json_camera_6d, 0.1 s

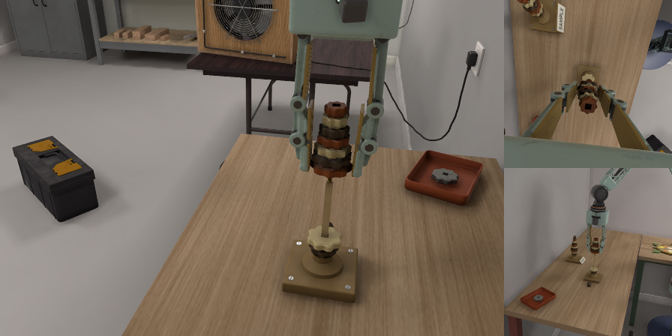R 108 -20 622, 0 87 49, -97 -11 20, 56. Base. Camera 1323, 0 -87 -49
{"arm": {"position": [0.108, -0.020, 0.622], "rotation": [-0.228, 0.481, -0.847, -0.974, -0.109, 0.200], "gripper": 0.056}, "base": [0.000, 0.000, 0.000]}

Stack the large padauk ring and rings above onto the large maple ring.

{"arm": {"position": [0.108, -0.010, 0.628], "rotation": [-0.228, 0.481, -0.847, -0.974, -0.110, 0.199], "gripper": 0.054}, "base": [0.000, 0.000, 0.000]}
